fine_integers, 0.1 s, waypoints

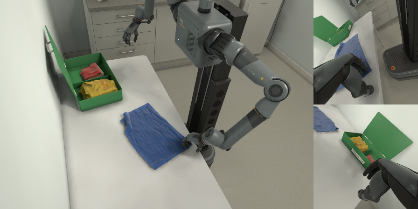R 256 -545 183, 1 1 -100, 93 37 1, 43, tips 17 17 123, 26 77 125, 6 77 125, -15 77 121. L 193 353 20, -2 4 -100, -38 92 4, 43, tips 16 -17 123, 26 -77 125, 6 -76 125, -15 -77 121. Base. Camera 724 977 1106, -30 -65 -70, -93 38 5
25595,-54489,18255,17625,25965,220,4318,1658,1690,12341,2624,7654,12464,560,7661,12480,-1524,7671,12129,19279,35279,2015,6127,-30695,-607,4340,1642,-1691,12332,2630,-7719,12471,560,-7643,12468,-1523,-7655,12119,0,0,0

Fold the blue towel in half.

31836,-50512,17700,15783,26650,1447,4339,1666,1642,12341,2587,7667,12462,560,7667,12476,-1489,7687,12129,19385,35360,3183,7007,-30543,-349,4315,1652,-1687,12332,2620,-7701,12512,560,-7723,12494,-1499,-7689,12119,0,0,8
